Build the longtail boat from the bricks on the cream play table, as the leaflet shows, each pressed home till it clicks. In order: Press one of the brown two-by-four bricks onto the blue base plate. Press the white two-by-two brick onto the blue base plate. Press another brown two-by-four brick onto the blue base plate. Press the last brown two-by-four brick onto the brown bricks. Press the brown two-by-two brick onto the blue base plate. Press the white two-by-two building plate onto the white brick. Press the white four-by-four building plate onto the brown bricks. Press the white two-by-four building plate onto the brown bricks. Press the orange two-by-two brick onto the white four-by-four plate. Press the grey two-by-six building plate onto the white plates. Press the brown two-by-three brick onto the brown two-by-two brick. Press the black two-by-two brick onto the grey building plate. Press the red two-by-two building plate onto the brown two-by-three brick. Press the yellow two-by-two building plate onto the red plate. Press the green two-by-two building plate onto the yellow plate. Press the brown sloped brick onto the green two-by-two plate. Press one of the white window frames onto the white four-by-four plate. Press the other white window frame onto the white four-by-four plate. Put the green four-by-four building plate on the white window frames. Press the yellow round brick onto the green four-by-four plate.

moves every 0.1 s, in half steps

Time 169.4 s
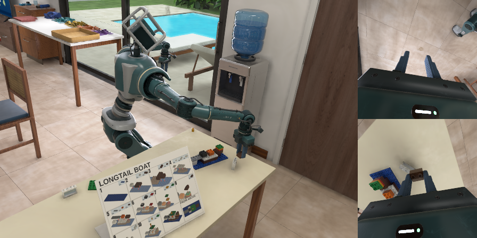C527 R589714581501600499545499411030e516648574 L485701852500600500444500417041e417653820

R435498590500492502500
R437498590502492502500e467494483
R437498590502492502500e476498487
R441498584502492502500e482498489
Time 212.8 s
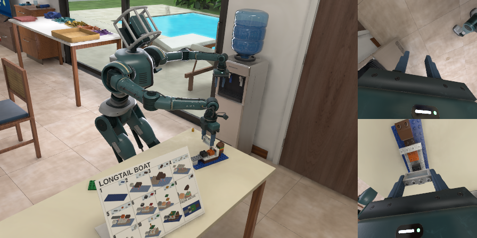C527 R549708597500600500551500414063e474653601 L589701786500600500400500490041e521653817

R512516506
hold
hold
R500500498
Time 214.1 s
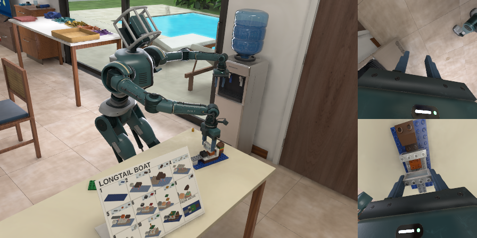C527 R551718599500600500553500416063e476658604 L589701786500600500400500490041e521653817

R498522498
R496508496
R496502498
R498502500
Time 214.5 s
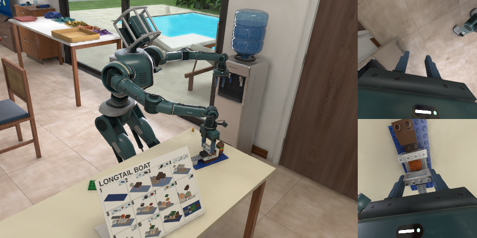C527 R550720599500600500553500415063e476659604 L589701786500600500400500490041e521653817

R500510500
R500518500
R500522500
R500520500
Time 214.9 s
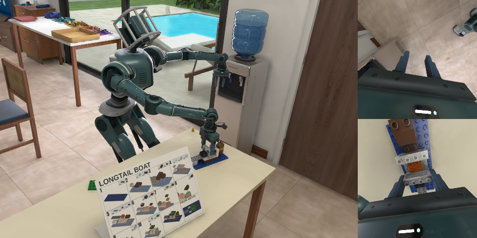C527 R550724599500600500553500415063e476660604 L589701786500600500400500490041e521653817

R500512500
R500504500
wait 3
R500506500
R500510500
R500514500
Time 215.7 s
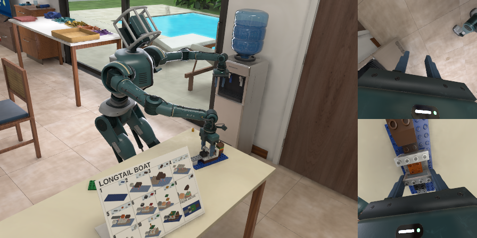C527 R550725599500600500553500415063e476661605 L589701786500600500400500490041e521653817

R500518500
R500520498
hold
hold
R500514500500500500500
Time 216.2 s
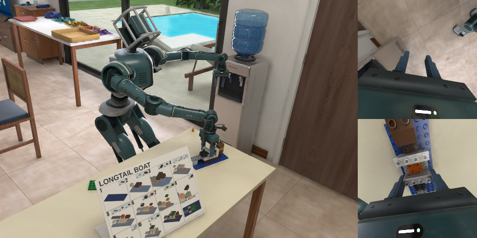C527 R550726599500600500553500415063e476662605 L589701786500600500400500490041e521653817

hold
hold
R500506500
R498500500500500500510
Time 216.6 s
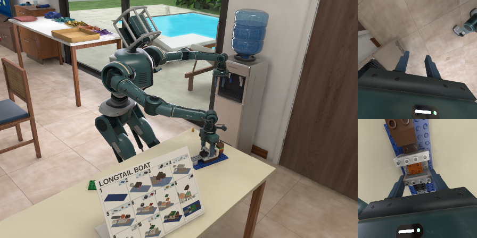C527 R550726599500600500553500415064e476662605 L589701786500600500400500490041e521653817

R498498502
R500498500
hold
hold
hold
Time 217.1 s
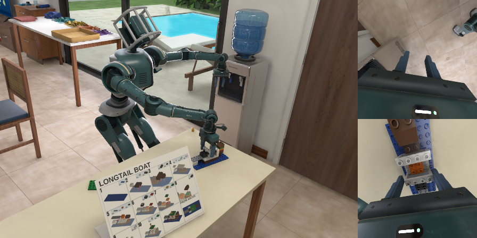C527 R550726599500600500553500415073e476662605 L589701786500600500400500490041e521653817

R500476500
R498452500500500500513
R488440494
R474446487502502500500
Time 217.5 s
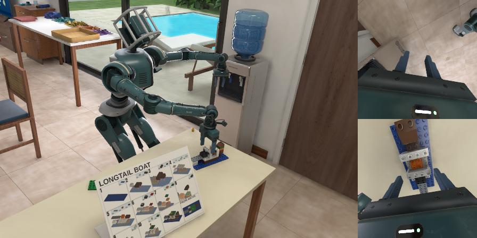C527 R549718599501600500553499415085e474658602 L589701786500600500400500490041e521653817

R445466472502506500500
R419488461500508502500e422492438
R402500455500510502500e408494437
R400502455500510500500
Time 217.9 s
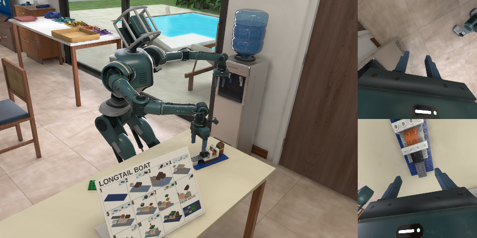C527 R534713592501600500548499413086e459656590 L589701786500600500400500490041e521653817

R398506453502510500500
R398504451502510502500
R396504451500512502500
R398502453500510502500
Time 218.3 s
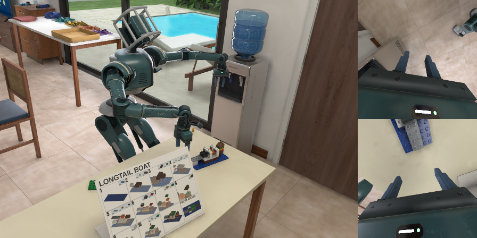C527 R512714582501600500541499409086e437656582 L589701786500600500400500490041e521653817

R398502453502510502500
R398502453502510500500
R396502453500510500500
R398502451500510500500
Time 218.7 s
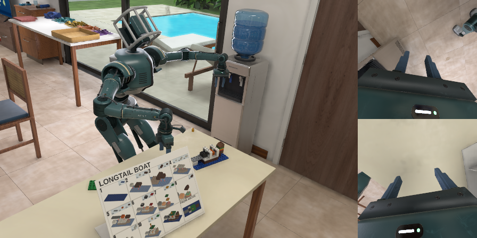C527 R493714573501600500535500406086e415654580 L589701786500600500400500490041e521653817

R400502451500510502500
R400502453500510502500
R398502453500510502500
R398502453500510500500
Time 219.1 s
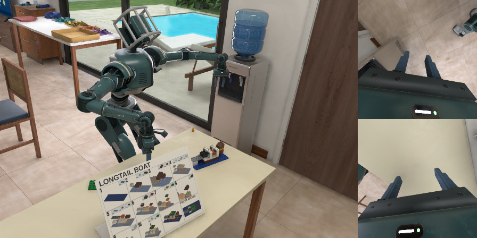C527 R468714562500600500527500404086e397649583 L589701786500600500400500490041e521653817

R398502453500510500500
R398502453500510500500
R400502453500510500500e443486526
R400500453500512500500
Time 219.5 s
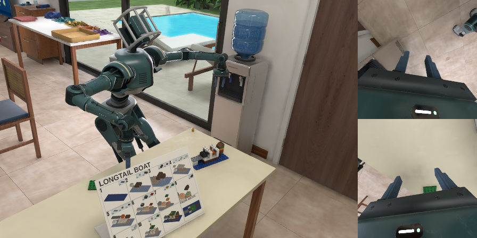C527 R449715553500600500521500402086e383645589 L589701786500600500400500490041e521653817

R400500453500512500500
R398502453500510502500
R400508455500510502500
R409516457500508500500
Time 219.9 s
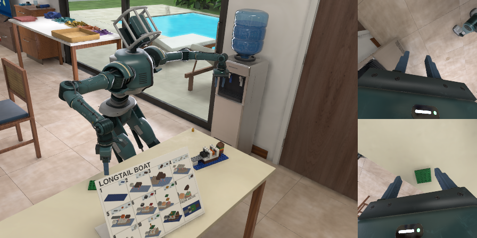C527 R425715542500600501512501401086e375642594 L589701786500600500400500490041e521653817

R431540468498506500500
R453564478498504502500
R480570489
R494560496
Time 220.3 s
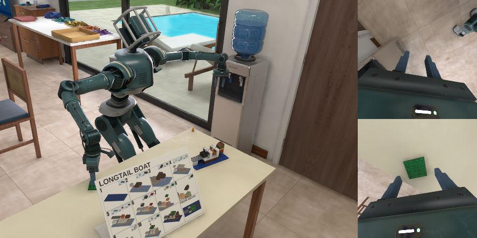C527 R415727537500600500509500400086e376642594 L589701786500600500400500490041e521654817

R498534500
R500510502
hold
R500500500
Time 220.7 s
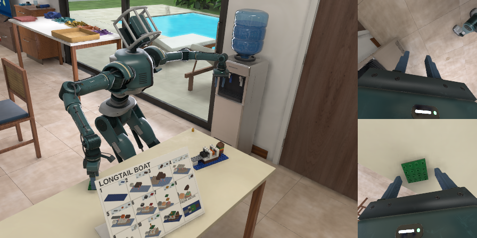C527 R414731537500600500509500400086e377643593 L589701786500600500400500490041e521653817

hold
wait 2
R500510504
R500522508
R500528506
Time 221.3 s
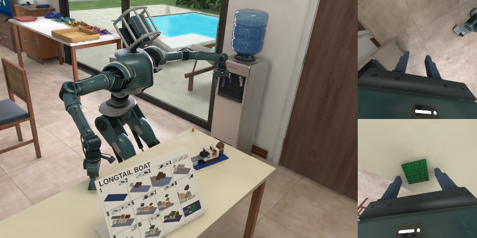C527 R414734538500600500509500400086e378643592 L589701786500600500400500490041e521654817

R500526502
R500516502
R500506500
hold
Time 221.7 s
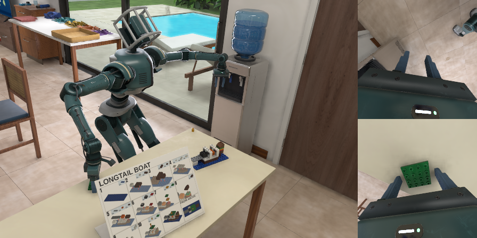C527 R414737538500600500509500400086e379644592 L589701786500600500400500490041e521653817

R500500500500500500460
R500500500500500500460
R500500500500500500462
hold
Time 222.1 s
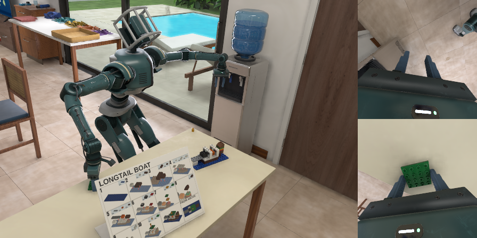C527 R414737538500600500509500400063e379644591 L589701786500600500400500490041e521654817

hold
hold
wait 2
R504478502
R514460508e482498511
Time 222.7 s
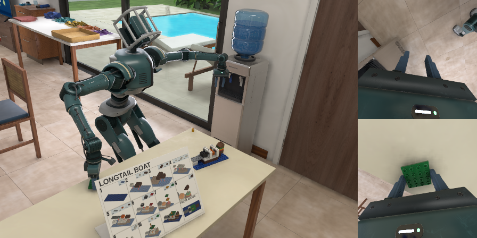C527 R415734538500600500509500400063e378644592 L589701786500600500400500490041e521654817

R541460519500496500500
R569472530500494500500
R589480539500492500500
R598482545502490500500
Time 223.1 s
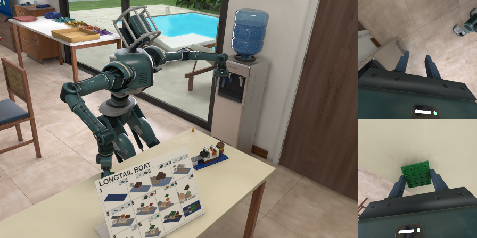C527 R430728545500600500514500401063e378644592 L589701786500600500400500490041e521653817

R602484547502490500500
R602486545500490498500
R602486545500490498500
R604486547500490500500
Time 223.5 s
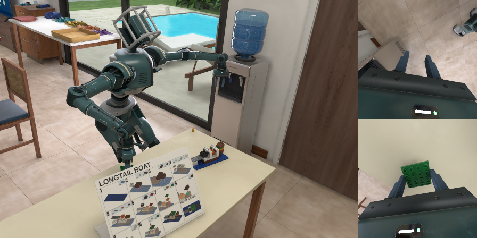C527 R452725555500600500521500402063e386647587 L589701786500600500400500490041e521653817

R604486547500490500500
R602486547500490500500
R600486547502490500500
R602486547502490500500
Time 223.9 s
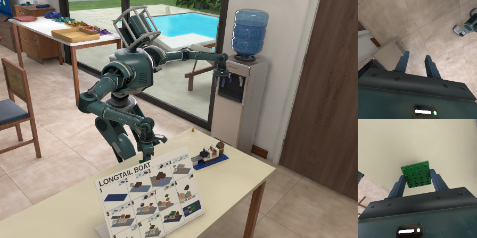C527 R474722565500600500529501404063e401651582 L589701786500600500400500490041e521653817

R602486547500490498500
R602484547500490498500e586508489
R600486545500490500500
R600484545500490500500
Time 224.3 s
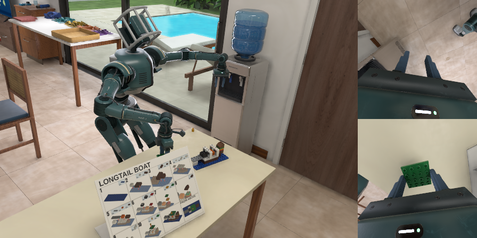C527 R495719575500600500536501407063e419653580 L589701786500600500400500490041e521653817

R602486547500490500500
R602484547500490498500
R602486547500490500500
R602486547498490500500
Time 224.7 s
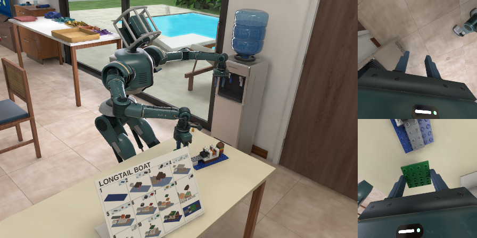C527 R517716584499600501542501409063e440655582 L589701786500600500400500490041e521653817

R602484547498490498500e599494535
R602484547500490498500
R600486545500492498500
R598486545500490500500
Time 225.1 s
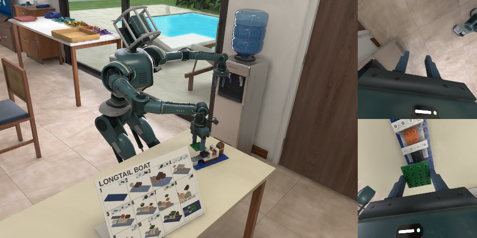C527 R539713594500600501549501413063e461654592 L589701786500600500400500490041e521653817

R596486545498490500500
R587488541498492498500
R561502528500494498500
R534516513
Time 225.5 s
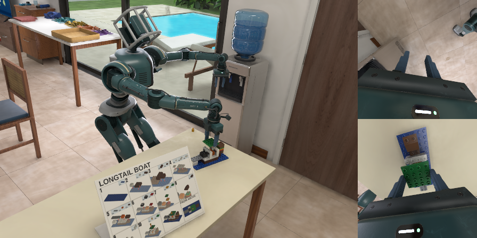C527 R555712602500600501553501415063e479653607 L589701786500600500400500490041e521653817

R514516504
hold
hold
hold
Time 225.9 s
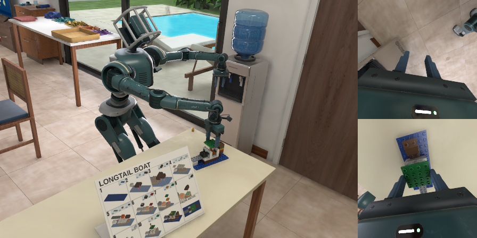C527 R556713602500600500554500416063e481654609 L589701786500600500400500490041e521653817

hold
hold
R498512498498500500500
R498522498
R498528498
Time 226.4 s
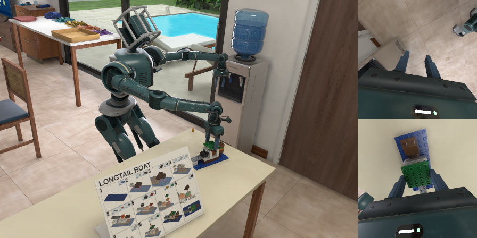C527 R555716602500600500553500415063e481655609 L589701786500600500400500490041e521653817

R500526500
R500516500
hold
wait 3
R502500502
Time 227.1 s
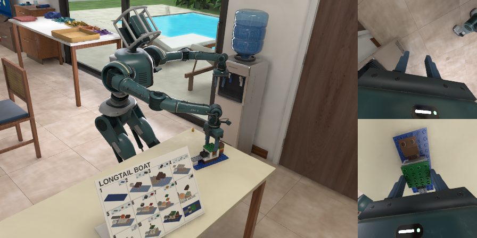C527 R555719602500600500553500416063e481657610 L589701786500600500400500490041e521653817

hold
hold
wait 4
R500508500
R500514500
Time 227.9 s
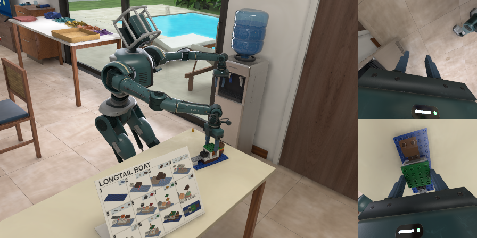C527 R556719602500600500554500416063e481657610 L589701786500600500400500490041e521653817

R500520500
R500526500
R500526500
hold
R500526500
hold
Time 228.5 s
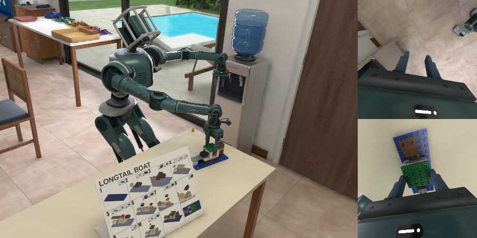C527 R556719602500600499554499416063e482658611 L588701786500600500400500490041e521653817

hold
R500512500
R500502500
R500498500
hold
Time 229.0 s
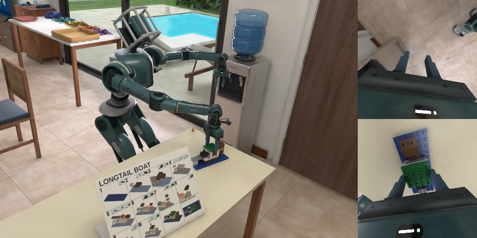C527 R556719602500600500554500416063e481658610 L589701786500600500401500490041e521653817

hold
R502498502
hold
hold
